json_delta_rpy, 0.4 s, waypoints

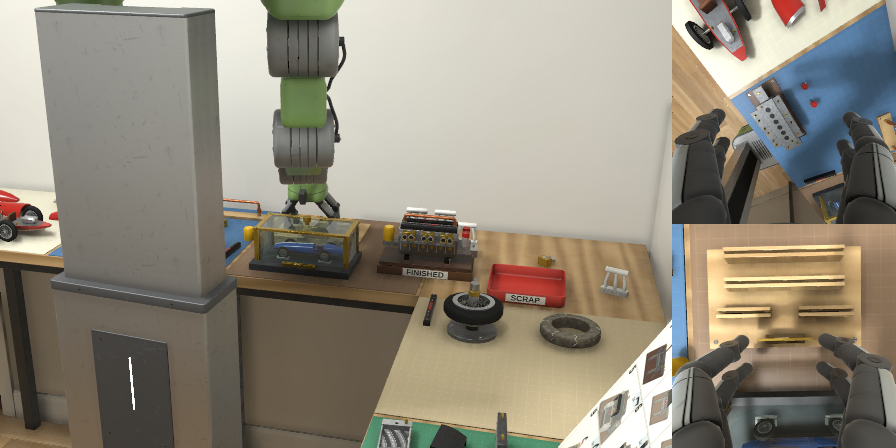R 620 -4 47, 34 3 -94, 9 -100 0, 77, tips 18 -47 147, 18 47 147, -18 47 147, -18 -47 147. L 481 507 208, 0 0 -100, 90 -44 0, 126, tips 18 74 147, 18 -74 147, -18 -74 147, -18 74 147. Base. Camera -1172 -695 733, 89 31 -34, 33 -94 0

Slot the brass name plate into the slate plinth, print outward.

{"right": {"position": {"x": 1.2, "y": -1.8, "z": -21.2}, "rotation": {"roll": 0.2, "pitch": -0.3, "yaw": -0.5}, "thumb": {"thumb_x": 0.0, "thumb_y": 0.1, "thumb_z": 0.0}, "middle": {"middle_x": 0.0, "middle_y": 0.0, "middle_z": 0.6}, "ring": {"ring_x": 0.0, "ring_y": 0.2, "ring_z": 0.5}}}
